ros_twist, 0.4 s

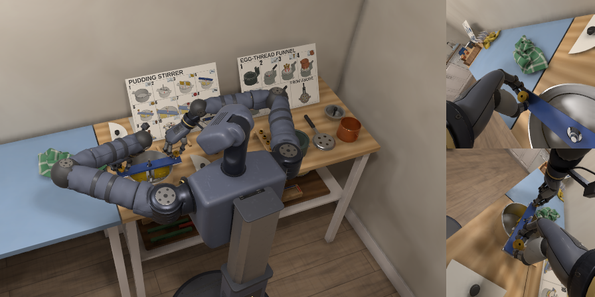R 442 33 133, 0 0 -100, -1 100 0, 20, tips 16 30 124, 24 66 125, 6 65 125, -10 43 56, -22 42 51. L 460 261 123, 0 -1 -100, -58 -81 1, 21, tips 16 -28 124, 24 -64 125, 6 -64 125, -10 -43 56, -22 -42 51. Base. Camera -761 517 1520, 60 -35 -72, -45 -89 6

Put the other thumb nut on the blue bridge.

right_twist: {linear: {x: 0.001, y: 0.005, z: -0.017}, angular: {x: 0.00, y: 0.00, z: 0.02}}
right_gripper: {position: 0.006}
right_thumb: {thumb_x: 0.000, thumb_y: 0.000, thumb_z: 0.000}
right_index: {index_x: 0.000, index_y: 0.000, index_z: 0.000}
right_middle: {middle_x: 0.000, middle_y: 0.000, middle_z: 0.000}
right_ring: {ring_x: 0.000, ring_y: 0.000, ring_z: 0.000}
right_little: {little_x: 0.000, little_y: 0.000, little_z: 0.000}
left_twist: {linear: {x: 0.000, y: 0.000, z: 0.000}, angular: {x: 0.00, y: 0.00, z: 0.00}}
left_gripper: {position: 0.006}
left_thumb: {thumb_x: -0.003, thumb_y: 0.001, thumb_z: 0.001}
left_index: {index_x: 0.000, index_y: 0.000, index_z: 0.000}
left_middle: {middle_x: 0.000, middle_y: 0.000, middle_z: 0.000}
left_ring: {ring_x: 0.000, ring_y: 0.000, ring_z: 0.000}
left_little: {little_x: 0.000, little_y: 0.000, little_z: 0.000}
cmd_vel: {linear: {x: 0.000, y: 0.000}, angular: {z: 0.000}}
